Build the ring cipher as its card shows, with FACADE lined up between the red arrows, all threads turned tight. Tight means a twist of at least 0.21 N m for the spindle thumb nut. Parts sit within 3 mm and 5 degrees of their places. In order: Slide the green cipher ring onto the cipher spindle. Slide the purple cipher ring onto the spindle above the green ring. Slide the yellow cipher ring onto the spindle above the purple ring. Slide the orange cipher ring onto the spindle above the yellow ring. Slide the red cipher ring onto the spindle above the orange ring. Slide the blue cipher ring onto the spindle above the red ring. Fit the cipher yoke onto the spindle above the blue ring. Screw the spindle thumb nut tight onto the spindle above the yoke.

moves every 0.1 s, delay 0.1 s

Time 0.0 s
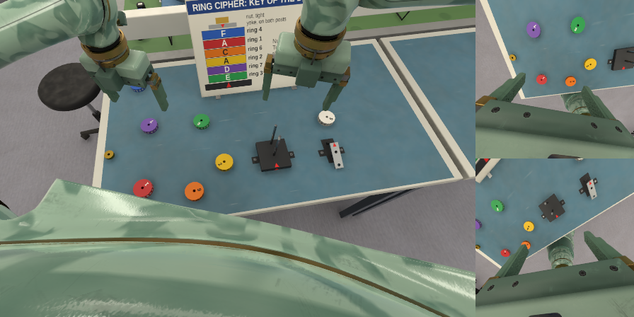C564 R529591326500600500597500477110e591519292 L444603336499600501597501478110e383556297 E512564

hold
L495496499
L488490499
R500499499 L479482499
L471476499500500499500
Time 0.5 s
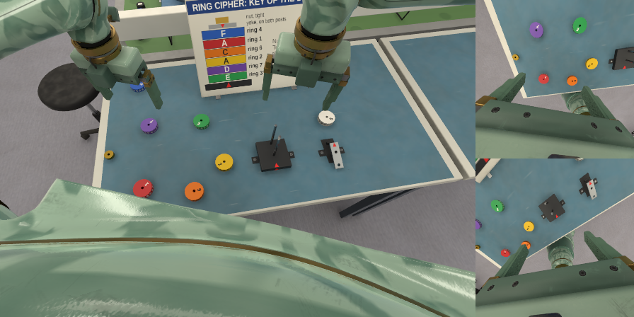C564 R529591326500600500597500477110e591519292 L441601336499600501597501478110e381554296 E512564

L466474499
L464472499
L466473499
L469476499
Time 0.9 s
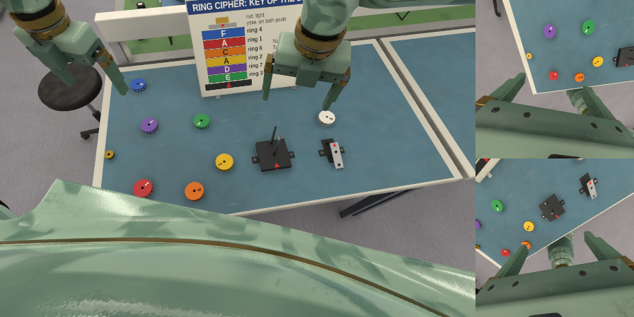C564 R529591326500600500597500477110e591519292 L427590335501600501597500478110e373544287 E512564

L476481499
L484487499
L491493499499500501500
hold
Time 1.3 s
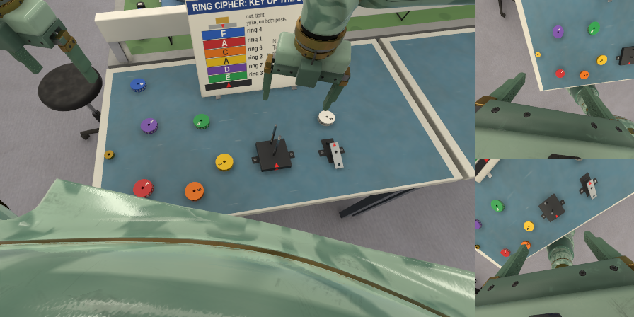C564 R529591326500600500597500477110e591519292 L416581335500600500597500478110e369538281 E512564

hold
hold
hold
R500502500 L500502500
R500507500e499505501 L500507500e500507500
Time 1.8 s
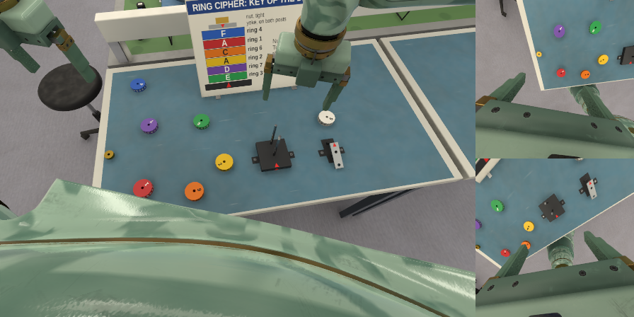C564 R529591326500600500597500477110e591519292 L415581335500600500597500478110e369538281 E512564

R500514500e500511501 L500514500e500515500
R500520500e500516502 L500519500e499518500
R500524500e500519503 L500524500e499519500
R500525499e500522503 L500525500e499521500
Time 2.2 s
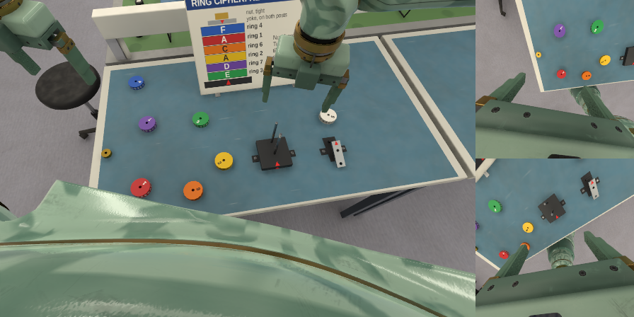C564 R529592326500600500597500477110e591519292 L415582334500600500597500478110e369538280 E512564

R500523499e501521503 L500523500e499521500
R500522500e501521503 L501522499e499520500
R500521500e501521504 L501521499e499520501
R500522499e502521504 L500522500e500520501
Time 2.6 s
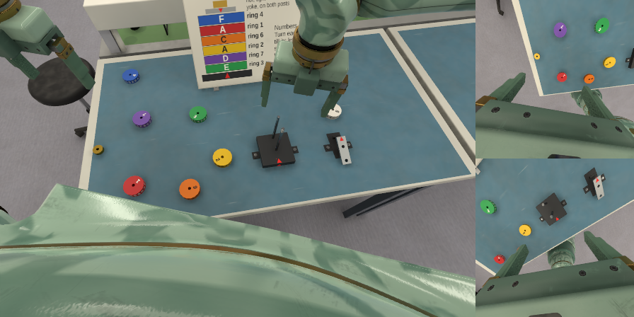C564 R528593324500600500597500477110e591519292 L415582333500600500597500478110e368538278 E512564

R500521500e502520504 L499522500e499519500
R500521500e502520504 L500521499e499518500
R500521499e502520504 L501520499e499518500
R501521499e502520504 L500521499e499518500
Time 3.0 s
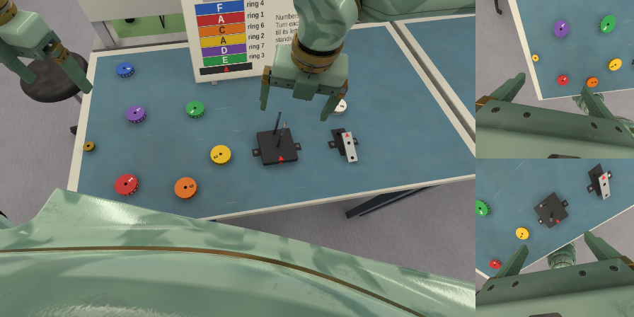C564 R528593321500600500597500477110e591518291 L414583330500600500597500478110e367535275 E512564

R500518500e502519504 L500519499e499517500
R500513499e502515503 L500513499e499516500
R500506499 L500506500
L500501499
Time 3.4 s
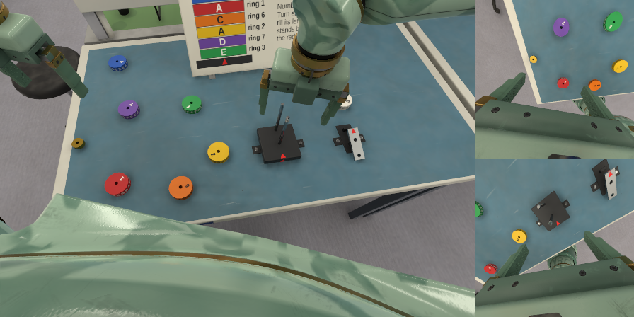C564 R527592318500600500597500477110e591517290 L414582327500600500597500478110e366534273 E512564

hold
hold
hold
hold
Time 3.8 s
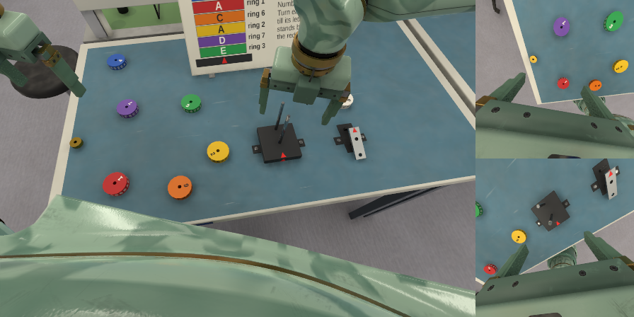C564 R527591317500600500597500477110e591515289 L413580326500600500597500478110e366533272 E512564

R512500502500503500500 L505504504499498500470
R525500505500507500500 L511508508497495500500
R538501505500511500500 L517513513495493501500e514532529
R547501502500513500500 L521516516494492501500
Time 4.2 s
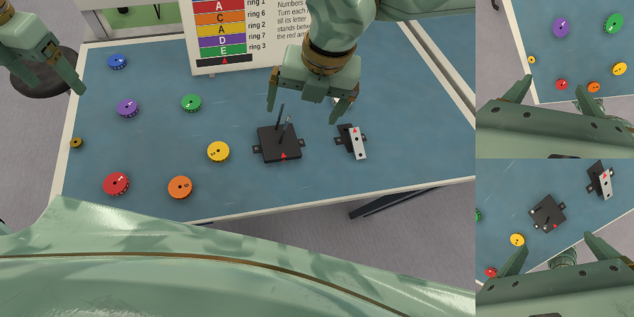C564 R531591318500600500596500474110e595515288 L415582328500600499598500480086e368537276 E512564

R552499497500514500500 L525519518493491501500
R553499491500515500500 L526520520493490501500
R553500487500515499500 L527520520493489501500
R552500485499515499500 L527520520493489500500
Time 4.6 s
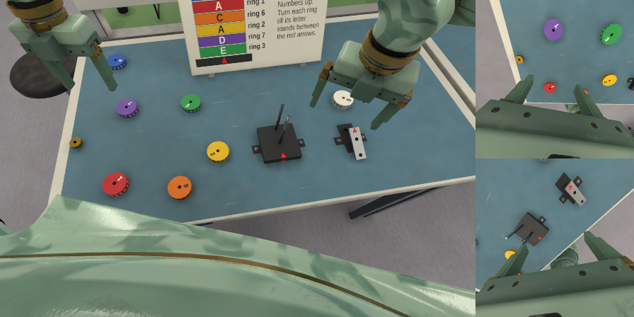C564 R554590317499600500588501452110e611516276 L426591336500599487600500495080e378550291 E512564

R550500483499515500500 L527520520493489499500
R550500479500515499500 L527520520493489499500
R549499477500515499500 L528520520493490499500
R548500475500515499500 L528521521493489499500e535516521
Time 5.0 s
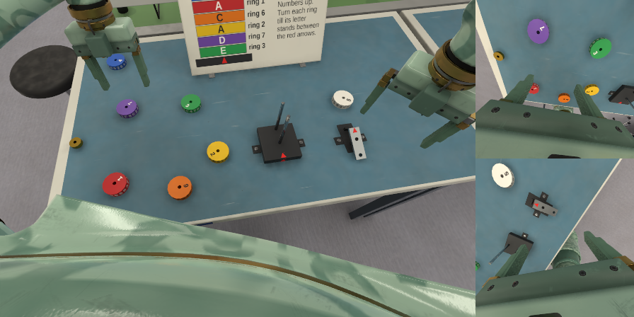C564 R577591310499600500574501433110e625517258 L438600345503597475599500512080e391557303 E512564

R547500473500515499500 L528521521493489498500
R545500472499515500500 L527520521494489498500
R544499469499515500500 L527519521494489498500
R542499466499515499500 L527520521494490497500
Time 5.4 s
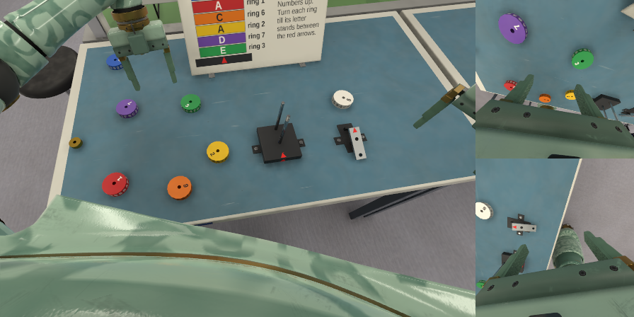C564 R598591298499600500557501418110e634522236 L451608354510593465596500528080e407562312 E512564

R537500466500514499500 L523517518495491497500
R531500468500512499500 L518514514497492498500
R521499474499509499500 L513510511498494499500
R513499483499506499500 L508506507499497499500
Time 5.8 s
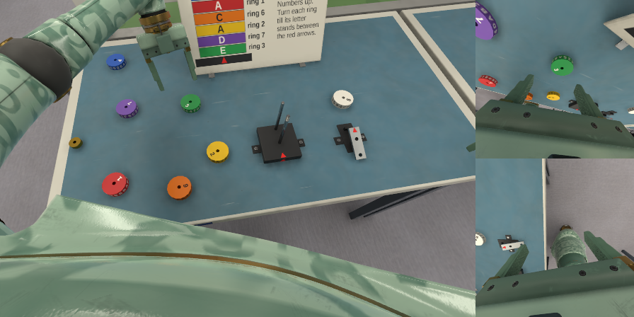C564 R614591283499600501538501408110e636532213 L461616362519589458591500541080e424563318 E512564

R506499492 L503503504
hold
hold
R500500500
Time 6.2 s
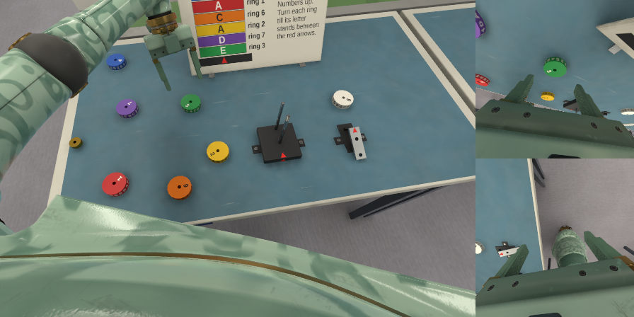C564 R618590278499600500533501406110e636535208 L464618364520588458590500544080e429563319 E512564

hold
hold
hold
L501509497
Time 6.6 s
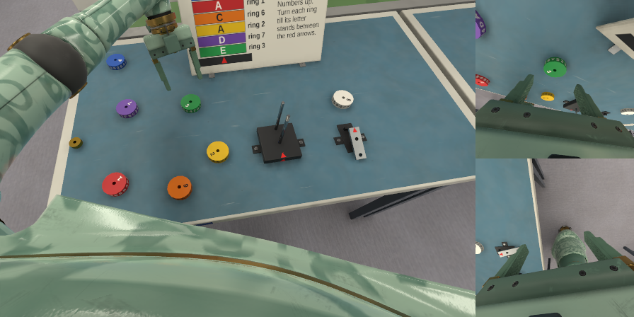C564 R618591279500600500533500406110e636535208 L464618364520588458590500544080e429563319 E512564

L502518494
L503522492
L503523492
L502520493
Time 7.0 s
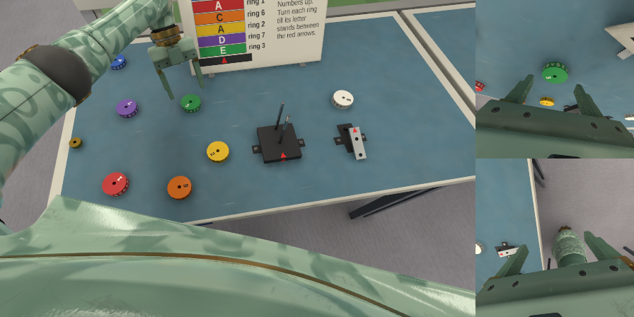C564 R618591279500600500533500406110e636535208 L465626362520588458590500544080e429566317 E512564

L502515495
L502511496
L501508497
L500505498
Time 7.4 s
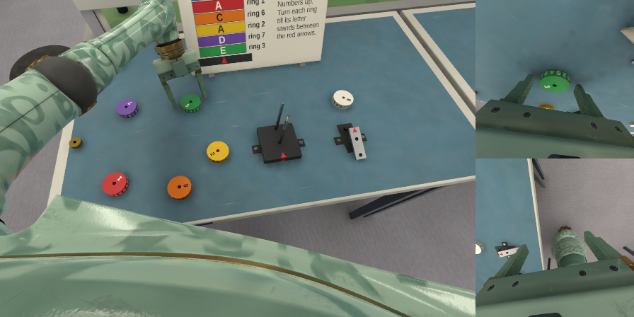C564 R618591279500600500533500406110e636535208 L465632360520588458590500543080e430570316 E512564

hold
hold
hold
L500499500500499500460
L500499500500499500460
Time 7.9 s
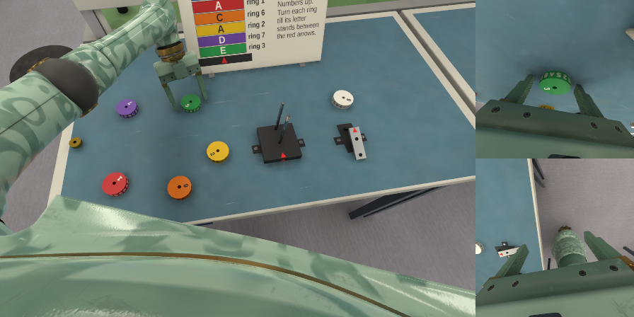C564 R618591279500600500533500406110e636535208 L465633359520588458590500544080e430570316 E512564

L500500499500500500460
L500500499500500500490
L502495498500500500490
L506486497500500500490
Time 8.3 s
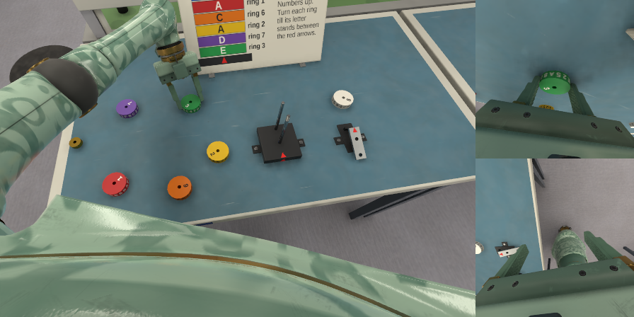C564 R618591279500600500533500406110e636535208 L466633359521588458590500544056e430571315 E512564

L514479494500505499500
L523476489500514500500
L527478487499523500500
L524482489499532500500
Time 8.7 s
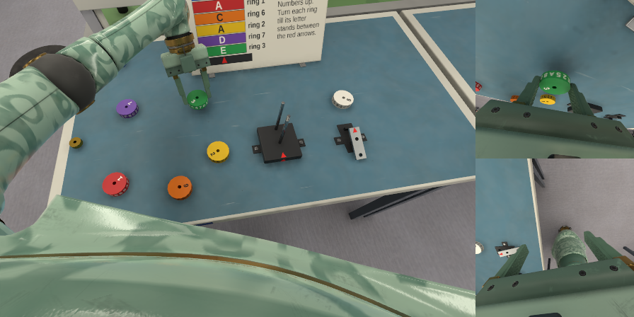C564 R618591279500600500533500406110e636535208 L472625357516589457594500535056e430569316 E512564

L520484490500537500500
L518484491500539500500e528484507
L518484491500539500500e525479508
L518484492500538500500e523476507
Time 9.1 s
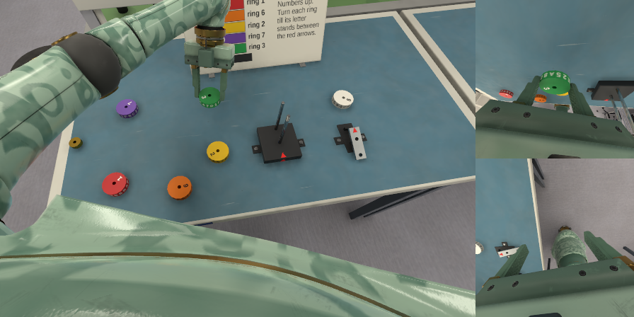C564 R618591279500600500533500406110e636535208 L482617352488588455597500474056e442563320 E512564

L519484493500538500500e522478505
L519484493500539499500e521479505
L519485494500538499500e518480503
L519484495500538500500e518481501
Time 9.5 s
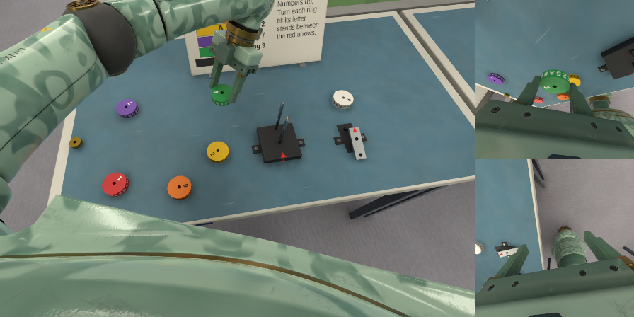C564 R618591279500600500533500406110e636535208 L490611349467588467570500429056e452554322 E512564

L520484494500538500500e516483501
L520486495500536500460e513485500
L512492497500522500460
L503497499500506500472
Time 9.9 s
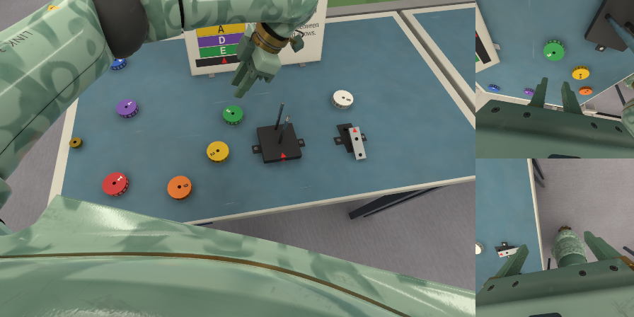C564 R618591279500600500533500406110e635535208 L499604347453588493516500401013e459546323 E512564

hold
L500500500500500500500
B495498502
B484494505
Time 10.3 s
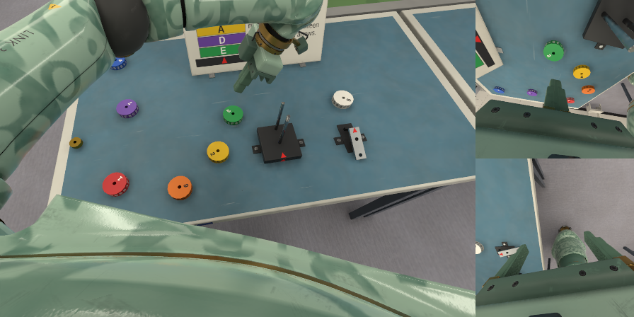C564 R618591279500600500533500406110e636535208 L500604347453588494514500401000e459545322 E512564

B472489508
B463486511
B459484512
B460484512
